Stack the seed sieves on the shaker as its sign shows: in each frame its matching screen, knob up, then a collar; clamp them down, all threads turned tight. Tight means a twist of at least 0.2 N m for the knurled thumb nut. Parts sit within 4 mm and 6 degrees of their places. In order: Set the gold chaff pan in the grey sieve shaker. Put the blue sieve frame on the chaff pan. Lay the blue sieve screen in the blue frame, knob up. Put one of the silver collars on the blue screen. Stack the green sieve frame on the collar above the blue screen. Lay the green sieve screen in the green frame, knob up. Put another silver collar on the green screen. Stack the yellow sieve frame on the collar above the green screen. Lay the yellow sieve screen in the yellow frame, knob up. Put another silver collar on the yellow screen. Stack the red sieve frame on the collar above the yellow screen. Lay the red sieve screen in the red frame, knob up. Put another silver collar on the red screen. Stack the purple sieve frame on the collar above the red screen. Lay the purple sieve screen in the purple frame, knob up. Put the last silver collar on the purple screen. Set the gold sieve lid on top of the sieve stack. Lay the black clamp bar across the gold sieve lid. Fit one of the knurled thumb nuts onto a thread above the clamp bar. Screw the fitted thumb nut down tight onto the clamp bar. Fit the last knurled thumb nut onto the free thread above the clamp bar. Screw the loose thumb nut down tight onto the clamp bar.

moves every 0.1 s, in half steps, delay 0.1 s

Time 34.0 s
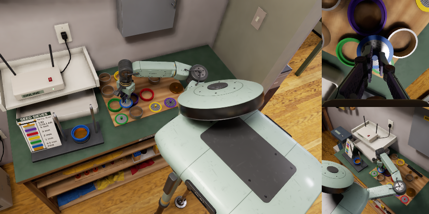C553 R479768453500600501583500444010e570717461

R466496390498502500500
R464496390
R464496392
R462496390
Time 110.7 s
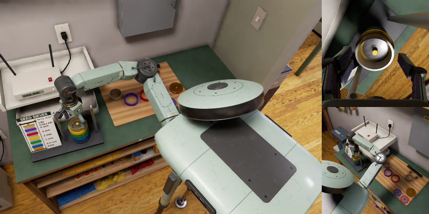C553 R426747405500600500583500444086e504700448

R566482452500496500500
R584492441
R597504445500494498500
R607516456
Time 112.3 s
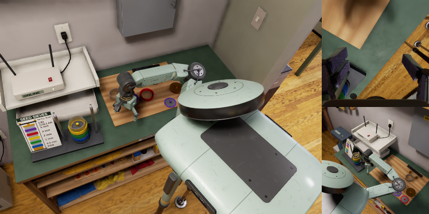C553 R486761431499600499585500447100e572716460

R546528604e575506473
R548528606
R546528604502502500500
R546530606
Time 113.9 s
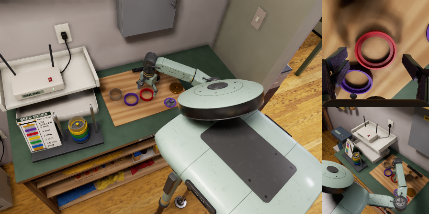C553 R509779484500600500582500443100e594729452

R500522500
R500532500
R500532500
R500528500
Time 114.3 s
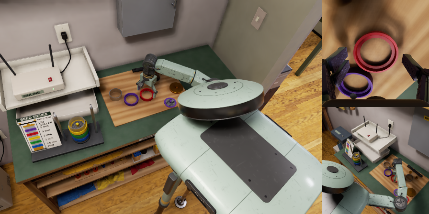C553 R509783484500600500582500443100e594730452

R500520500
R500510500
R500504500
hold
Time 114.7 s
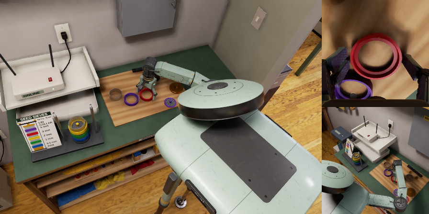C553 R509787484500600500583500443100e594732452

R500500500500500500483
hold
hold
hold
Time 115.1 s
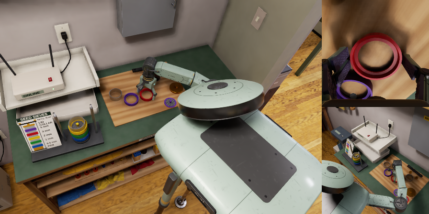C553 R509787484500600500583500443089e594733452

hold
hold
hold
hold
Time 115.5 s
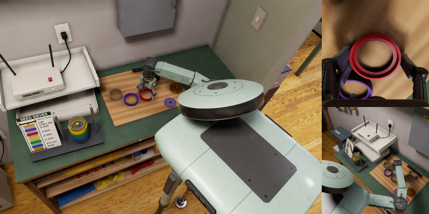C553 R509787484500600500583500443088e594733452

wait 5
R502502500
hold
hold
hold
R500486500
R500470498
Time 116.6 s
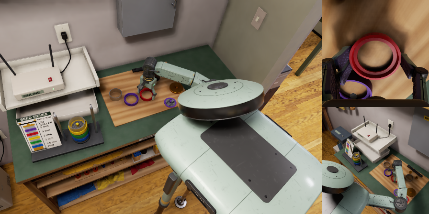C553 R510787484500600500583500443088e594733452

R494456489
R488454475
R476456449500498498500
R465460426
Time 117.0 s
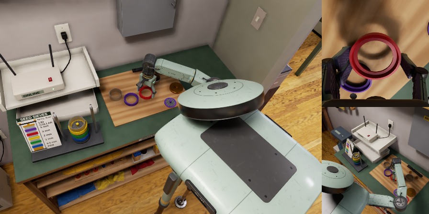C553 R508779481500600500582500443088e594729452

R458464409500498500500
R455466401
R455468399
R455468399498498500500
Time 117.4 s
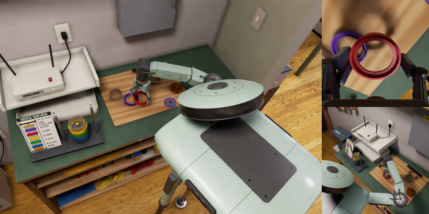C553 R500771462500600501583501444088e590723454

R455470401
R455472399
R453470398498498500500
R453472402
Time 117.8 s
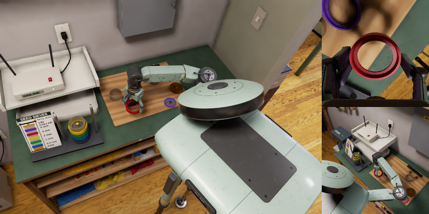C553 R491765442500600501584500445088e580716457

R451472402
R451472402
R451470402498498500500
R449470400
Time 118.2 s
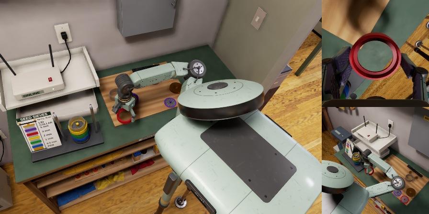C553 R480759419500600501584500446088e559705460

R446470405e394466495
R442468407e380490497
R436468410e377492490
R430468419e376496482
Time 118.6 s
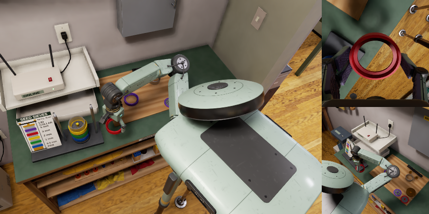C553 R468752400500600500584500447088e536700459

R418468435e379502475
R409468457e394498469
R404474490e423492469
R397476513500502502500
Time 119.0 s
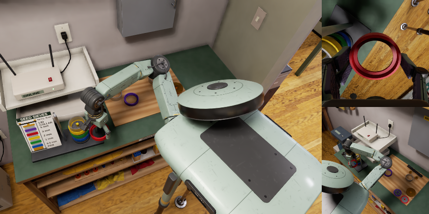C553 R450746391501600500585499447088e514699453

R398488537500504502500
R407496554
R424504558500502502500
R443508553500502502500
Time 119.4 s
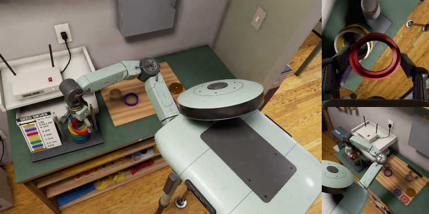C553 R433744398501600500583499445088e506700449

R461512538
R475512526502502502500
R490510514
R497504507
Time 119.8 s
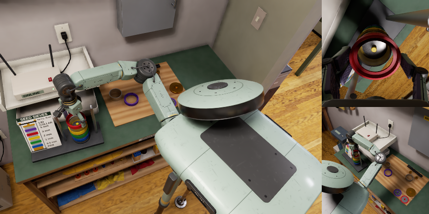C553 R425747405500600500583500444088e503702448

hold
hold
R500508500
R500518500
R500522500
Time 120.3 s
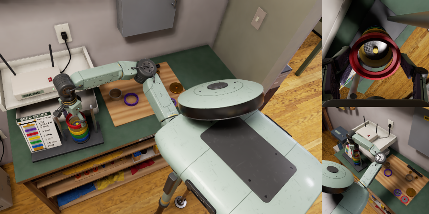C553 R425747405500600500583500444088e503702449

R500520500
R500518500
R500514500
hold
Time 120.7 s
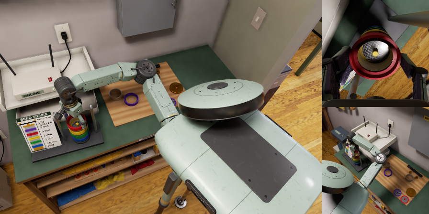C553 R425752405500600500583500444088e503705449

hold
R500504500500500500510
hold
R500502500
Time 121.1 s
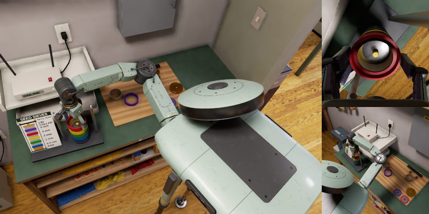C553 R425752405500600501583500444089e503705449

hold
R500496500
R500484500
R502468500
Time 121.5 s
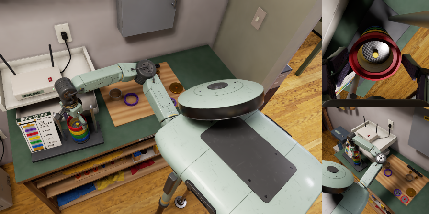C553 R425752405500600500583500444098e503705449

R506458497
R511458490500498500460
R531466477500498500460
R553478462500496500460
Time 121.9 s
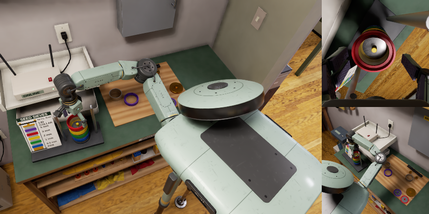C553 R427744404500600500583500444096e504700448

R576492450500494500460
R591500446498492498460
R604508454498494498460
R607514468500494498460
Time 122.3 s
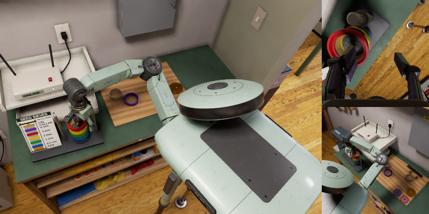C553 R440742395499600500585501448068e510698451

R610520490500496498464
R611524510500496498500
R606524533
R602524548
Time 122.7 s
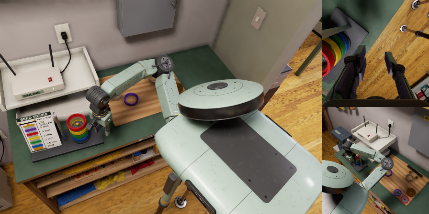C553 R462746392499600501587501450032e524700456

R600524558
R594524565e632542519
R589522570500502498500e644532503
R588522574e654522486
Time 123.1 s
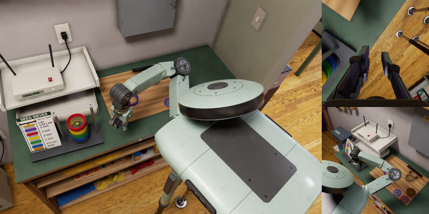C553 R485751405499600500587501450023e556710462

R586522574500502498500e655514467
R584522575e650508450
R586522576500502498500e650506433
R584520577e637508425
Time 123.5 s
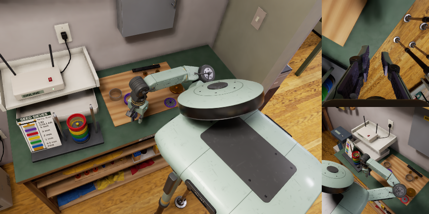C553 R500755418499600500586500449023e580712456

R582520577502502500500e623502415
R582522579502504500500e609512415
R582522579e592506414
R583522581e575516422
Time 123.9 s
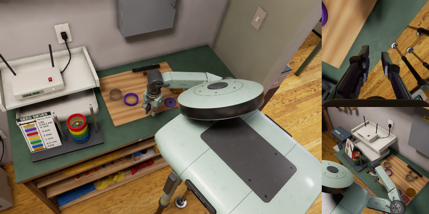C553 R517760433499600500585501448023e606714440

R580520579502502498500e558506429
R582522579e549502432
R580520579502502500500e538510444
R580520579502502500500e532526457
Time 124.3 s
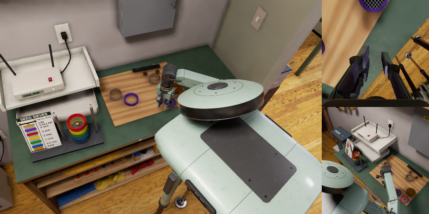C553 R534764449500600499585500447023e620717424

R583522581502504500500e523528466
R583524581e517526475
R578524577502502498500
R574526574502502498500
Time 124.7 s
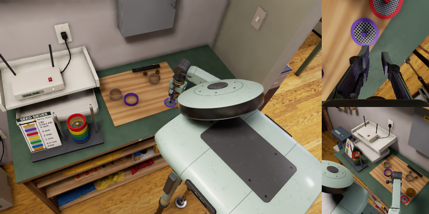C553 R551769465499600499584500445023e625722416

R564526565
R552526553502502500500
R534524537
R517522522
